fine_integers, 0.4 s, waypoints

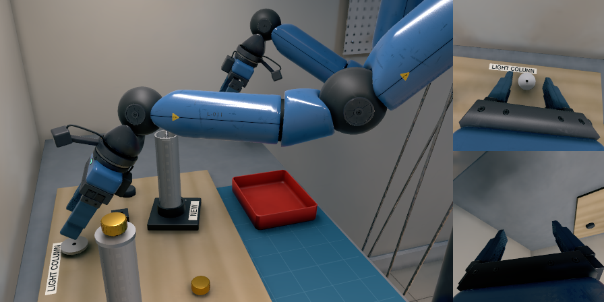R 472 -312 125, 47 -4 -88, 9 100 0, 94. L 761 116 75, 57 6 -82, 10 -99 0, 63. Base. Camera 563 737 484, -9 -90 -43, -100 10 0
47191,-31237,12476,1145,26504,-255,9400,76121,11629,7475,-29621,-1532,-9388,6286,0,0,0

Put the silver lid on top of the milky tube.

47243,-31246,12457,1146,26508,-253,9400,77137,11659,2835,-30171,-1232,-7999,6286,-6,-6,0
